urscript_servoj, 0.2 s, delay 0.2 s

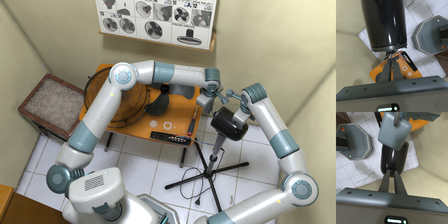R joints 111 41 -94 95 -74 98 -23, 617 -245 1059, 1 0 -100, 98 -21 1, 15. L joints 112 1 -113 71 -59 75 139, 654 -85 979, 0 -6 -100, -97 22 -1, 7. Torso joints 626. Base. Camera 29 -257 2259, 37 23 -90, 48 -88 -3
servoj([1.9330, 0.7170, -1.6344, 1.6624, -1.2971, 1.7149, -0.3986]) # right
rq_move(225) # right
servoj([1.9623, 0.0097, -1.9645, 1.2335, -1.0349, 1.3091, 2.4308]) # left
rq_move(241) # left
set_torso([0.626])
set_base([0.000, 0.000, 0.0000])

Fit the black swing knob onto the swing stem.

servoj([1.9153, 0.7219, -1.6406, 1.6729, -1.3108, 1.6986, -0.3967]) # right
rq_move(254) # right
servoj([1.9604, 0.0076, -1.9640, 1.2278, -1.0338, 1.3112, 2.4263]) # left
rq_move(255) # left
set_base([0.000, 0.000, -0.0004])
